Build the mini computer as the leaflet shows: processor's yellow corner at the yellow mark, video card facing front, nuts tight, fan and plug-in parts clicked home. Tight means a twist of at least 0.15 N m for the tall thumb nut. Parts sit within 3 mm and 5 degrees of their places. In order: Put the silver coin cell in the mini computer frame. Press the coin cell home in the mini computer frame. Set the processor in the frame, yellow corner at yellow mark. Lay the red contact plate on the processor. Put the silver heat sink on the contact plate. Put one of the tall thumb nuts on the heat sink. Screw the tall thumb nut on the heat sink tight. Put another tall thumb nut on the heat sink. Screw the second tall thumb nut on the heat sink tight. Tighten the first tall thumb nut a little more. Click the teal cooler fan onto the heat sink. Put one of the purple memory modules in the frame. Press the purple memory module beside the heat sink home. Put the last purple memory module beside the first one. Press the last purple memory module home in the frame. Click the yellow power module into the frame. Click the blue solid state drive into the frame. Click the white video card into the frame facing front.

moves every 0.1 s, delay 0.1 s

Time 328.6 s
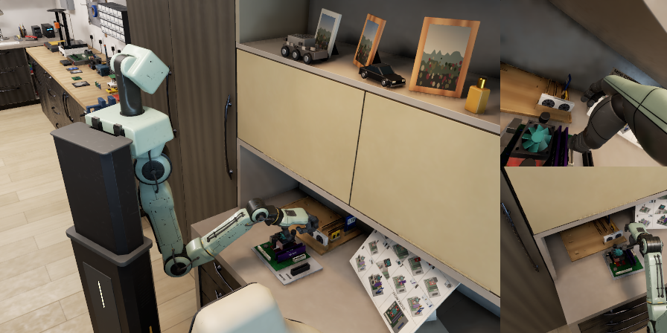C528 R554755585532592521592464517076t520508649i531605650m508602650r486549580e437754541

R517498512503511499500t500510500i500490500m500489500
R517499512503511499500t500509500i500490500m500490500
R517501512503512499500t500509500i500490500m500490500
R518501513504512499500t500509500i500489500m500489500
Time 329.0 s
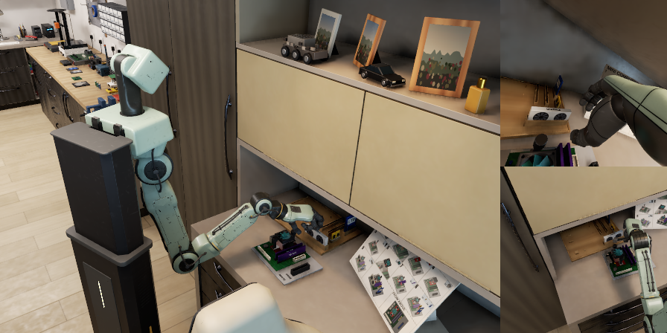C528 R562754590536591520593463499051t520520649i531592650m508589650r486549580e443753545

R518501513504511500500t500509500i500489500m500489500
R517502512503511500500t500510500i500489500m500489500
R517503512503512500500t500511500m500494500
R517503512504512501500t500511500i500493500m500495500
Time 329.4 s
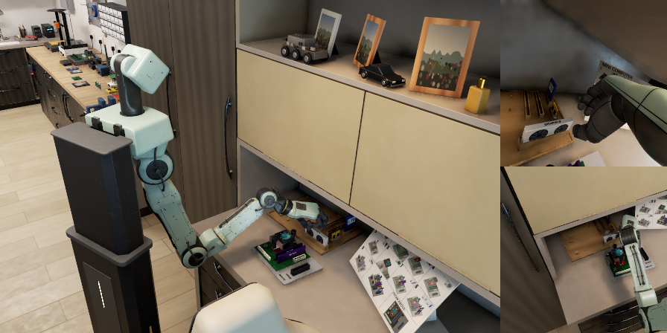C528 R570755596539590518591464481026t520532649i531578650m508576650r486549580e450751551

R517504512504511501500t500505500i500494500
R516505511503511501500i500498499m500499499
R516504511503511502500t500505499i500496499m500497499r500500499
R516504511503512502500t500502500i500499500m500499500r501500500
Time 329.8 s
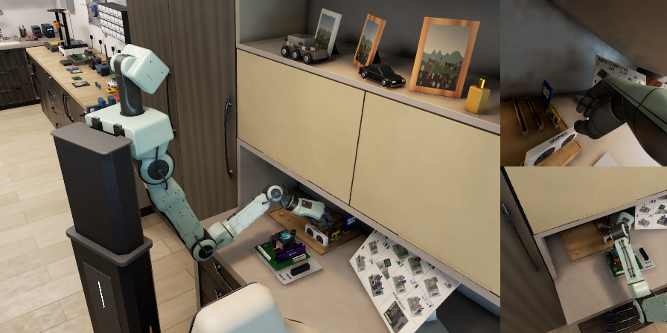C528 R577757600540590517588467465017t520537649i531574650m508573650r486549580e456749556

R515505511503512502500
R515506510503511503500m500501500
R514506510503511503500
R514506510503511503500r499500500
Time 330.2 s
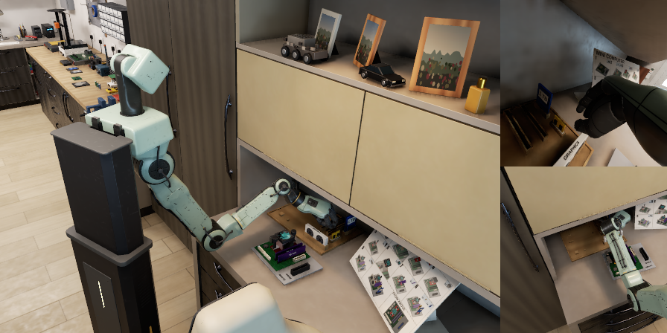C528 R583760605539591514581473449014t520539649i531573650m508573650r487549580e464744563

R513506509503511504500
R513506509502511504500
R512507508502511504500
R511507507502511505500
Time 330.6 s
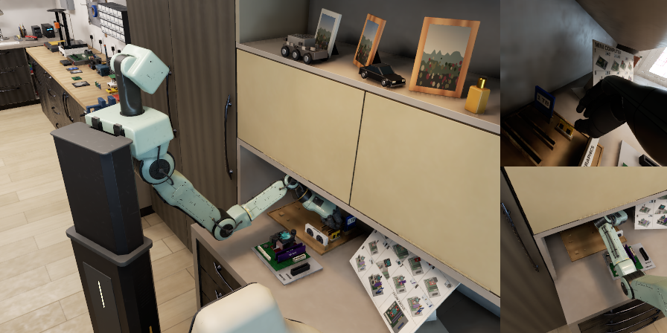C528 R589763609536592511573479434014t520539649i531573650m508573650r486548580e473737571

R510506507502511505500
R509506507502511505500
R507507506501510505500
R506507504501510505500
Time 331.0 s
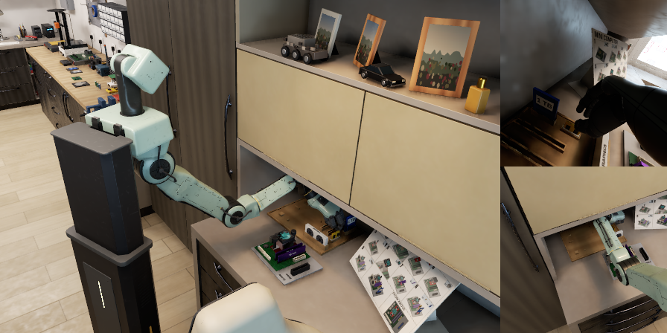C528 R593766611531595508562486422014t520539649i531573650m508573650r486548580e482727578

R504509503501507504500
R502510501501504503500
hold
R500501500
